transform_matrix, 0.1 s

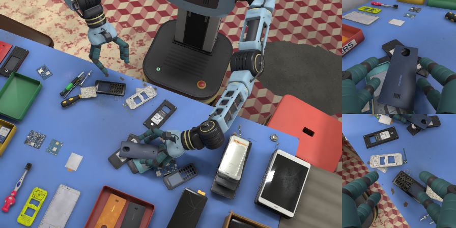R 527 -132 892, 35 46 -82, 79 -61 -1, 60, tips 19 -38 131, 19 38 131, -19 38 131, -19 -37 131. L 729 62 794, 40 -79 -48, -90 -44 -1, 61, tips 19 38 131, 19 -38 132, -19 -39 132, -19 38 132. Camera 1030 204 1867, -38 -10 -92, -36 93 5
right matrix: 0.507 0.789 0.348 0.527 0.644 -0.615 0.456 -0.132 0.573 -0.007 -0.820 0.892; gripper: 0.060; thumb: 0.019 -0.038 0.131; index: 0.019 0.038 0.131; middle: -0.019 0.038 0.131; ring: -0.019 -0.037 0.131
left matrix: 0.199 -0.897 0.396 0.729 -0.432 -0.443 -0.786 0.062 0.880 -0.015 -0.476 0.794; gripper: 0.061; thumb: 0.019 0.038 0.131; index: 0.019 -0.038 0.132; middle: -0.019 -0.039 0.132; ring: -0.019 0.038 0.132

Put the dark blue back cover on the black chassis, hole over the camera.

right matrix: 0.507 0.789 0.347 0.527 0.644 -0.615 0.456 -0.132 0.573 -0.008 -0.820 0.892; ring: -0.019 -0.038 0.131
left matrix: 0.180 -0.907 0.382 0.728 -0.432 -0.421 -0.797 0.062 0.884 -0.022 -0.468 0.795; index: 0.019 -0.039 0.132; ring: -0.019 0.039 0.132
